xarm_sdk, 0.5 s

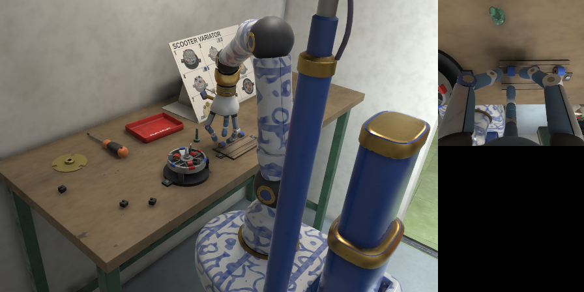R 379 -178 50, 0 0 -100, -50 -87 0, 34, tips 0 -25 146, 22 12 147, -21 12 147. Base. Camera -329 700 667, 55 -67 -50, -75 -66 6
arm.set_servo_cartesian([379.1, -178.0, 49.8, 180.0, 0.0, -29.9])
arm.set_gripper_position(201)
arm.move_thumb(0.0, -25.1, 146.3)
arm.move_index(21.6, 12.2, 146.7)
arm.move_middle(-21.2, 12.1, 146.7)
base.move(0.0, 0.0, 0.0)

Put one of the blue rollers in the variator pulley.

arm.set_servo_cartesian([379.1, -178.0, 30.3, 180.0, -0.1, -29.9])
arm.set_gripper_position(195)
arm.move_thumb(0.0, -24.1, 146.2)
arm.move_index(20.1, 11.8, 146.7)
arm.move_middle(-19.8, 11.6, 146.7)
